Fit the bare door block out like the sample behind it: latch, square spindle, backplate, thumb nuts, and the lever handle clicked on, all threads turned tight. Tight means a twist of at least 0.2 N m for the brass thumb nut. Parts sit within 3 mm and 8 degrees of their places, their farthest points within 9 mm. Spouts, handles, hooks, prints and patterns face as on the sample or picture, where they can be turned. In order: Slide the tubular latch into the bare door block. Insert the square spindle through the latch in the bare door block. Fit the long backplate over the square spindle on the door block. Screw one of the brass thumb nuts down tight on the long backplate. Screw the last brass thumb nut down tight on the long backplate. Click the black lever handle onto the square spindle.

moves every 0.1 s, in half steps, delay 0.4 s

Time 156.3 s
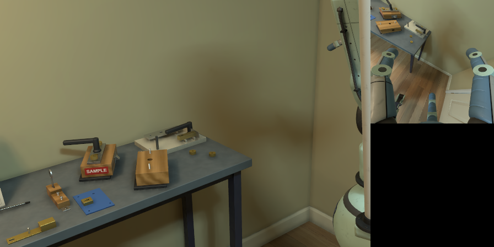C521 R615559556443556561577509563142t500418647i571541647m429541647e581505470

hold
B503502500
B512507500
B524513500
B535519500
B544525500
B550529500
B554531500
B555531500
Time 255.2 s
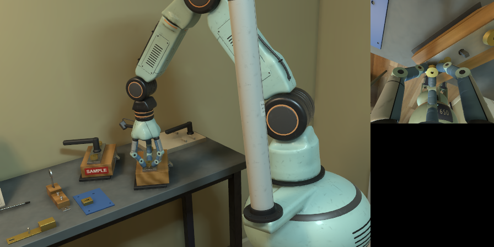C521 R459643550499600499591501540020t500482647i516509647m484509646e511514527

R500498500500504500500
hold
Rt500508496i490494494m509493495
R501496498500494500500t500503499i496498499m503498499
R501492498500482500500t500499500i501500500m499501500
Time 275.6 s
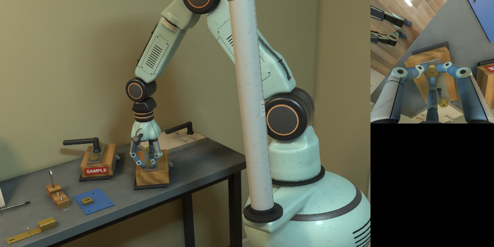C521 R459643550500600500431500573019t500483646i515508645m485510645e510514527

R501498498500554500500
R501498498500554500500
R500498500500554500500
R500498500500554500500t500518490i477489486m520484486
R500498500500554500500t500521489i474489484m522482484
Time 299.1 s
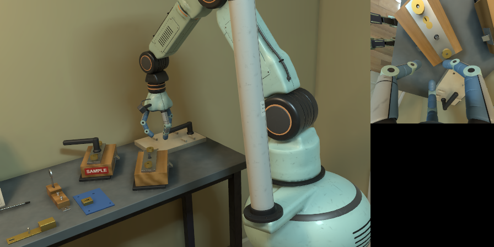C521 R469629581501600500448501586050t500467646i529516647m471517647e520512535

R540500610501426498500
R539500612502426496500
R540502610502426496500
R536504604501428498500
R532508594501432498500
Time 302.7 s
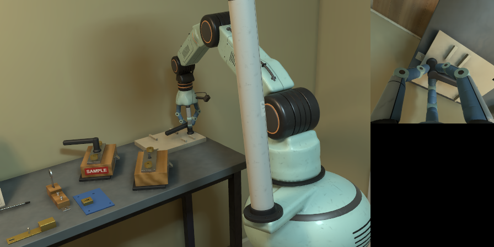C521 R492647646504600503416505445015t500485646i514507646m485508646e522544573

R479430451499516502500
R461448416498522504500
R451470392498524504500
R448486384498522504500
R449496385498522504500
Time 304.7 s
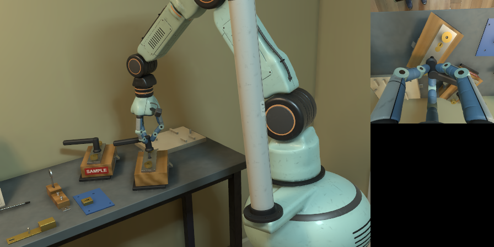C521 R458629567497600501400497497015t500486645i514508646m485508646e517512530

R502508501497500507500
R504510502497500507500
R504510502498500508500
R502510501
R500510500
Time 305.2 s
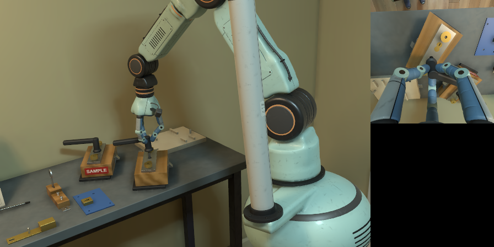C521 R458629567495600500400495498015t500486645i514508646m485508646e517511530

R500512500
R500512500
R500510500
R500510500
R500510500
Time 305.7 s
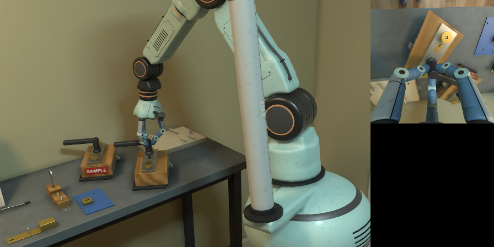C521 R458632567491600498400491498015t500486645i514508646m485508646e517512531

R500510500
R500508500i473488482m527486482
hold
R500500500
hold
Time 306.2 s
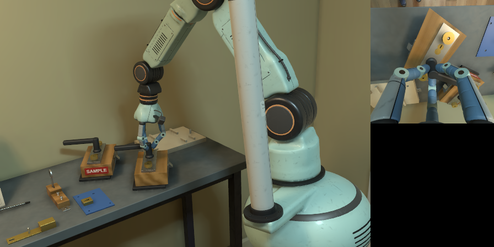C521 R458635567491600498400491498015t500486645i514508646m485508646e516513532

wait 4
R500504500
R500508500
R500516500
R500522500
R500524500i475485482m526485482
R500526500
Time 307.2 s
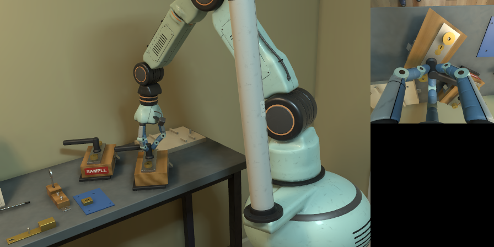C521 R458636567491600499400491498015t500486645i514508646m485508646e516513533

R500526500
hold
R499524502499500497500
hold
R497524501
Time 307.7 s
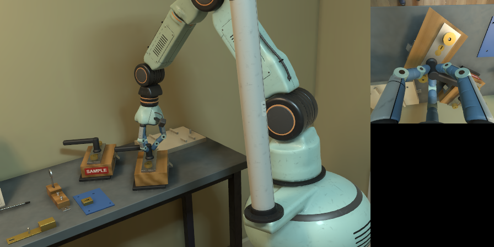C521 R458637567490599499401490498015t500487644i514508645m486509645e515513533

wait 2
R497520501
R499516502
R499508502
R500502500
R500498500
R500496500
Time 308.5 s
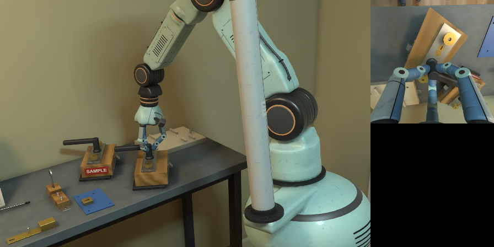C521 R458637567491600499400491498015t500487644i514508645m486509645e515514533

hold
R499496502
hold
hold
R500500500
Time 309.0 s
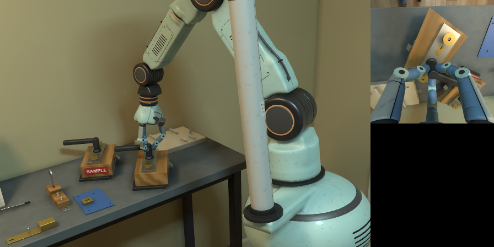C521 R458636567491600498400491498015t500486645i514507646m486508646e515513533

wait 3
Rt500511494i483491491m516491491
R500498500t500502499i497498499m503498499
R500496500t500498500i501501500m499501500
Rt500496500i503502500m497502500
Rt500492500i507504499m494504499
Rt500485501i513508500m487508500
Ri510507500m490506500
Rt500492501m493504501
hold
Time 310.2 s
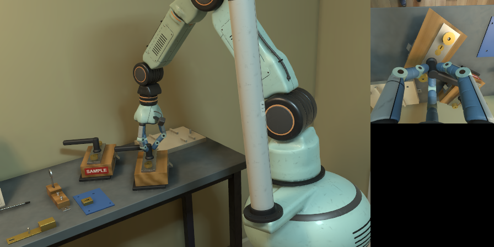C521 R458636567491600499400491498020t500483645i517508646m483509646e516513533

hold
R500496500
R500484500
R500466500501500503500
R503446499504500506500
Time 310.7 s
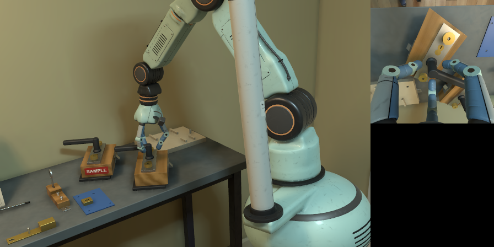C521 R458636567491600499400491498048t500468647i528516646m472516647e516513532

R506434496508500512500
R509426495516500523500
R510426492520500529500
R510432492520500529500
R507446494516500523500
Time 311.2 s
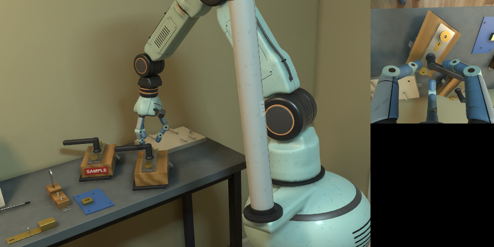C521 R458627567488599501401488498048t500468647i528516646m472516647e520510530

R503462497512500517500
R503478497507500510500
R503490499502500505500
hold
hold
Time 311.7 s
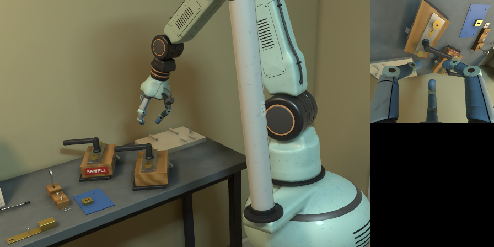C521 R460609566465592516406466494048t500468647i528516646m472516647e538500517

hold
hold
hold
hold
hold
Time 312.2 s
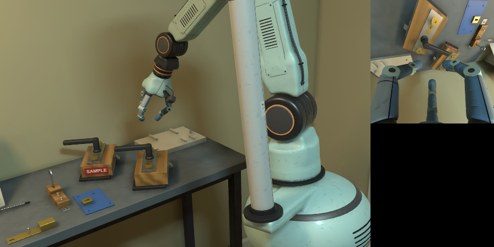C521 R460607566462591518408462494048t500468647i528516646m472516647e542499514

hold
hold
hold
hold
hold
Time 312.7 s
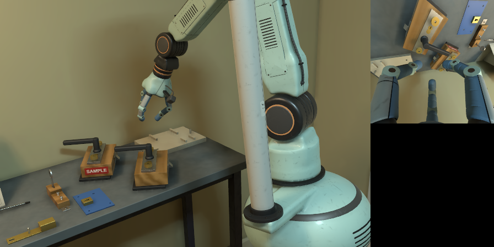C521 R460607566462591518408462494048t500468647i528516646m472516647e542499514

done
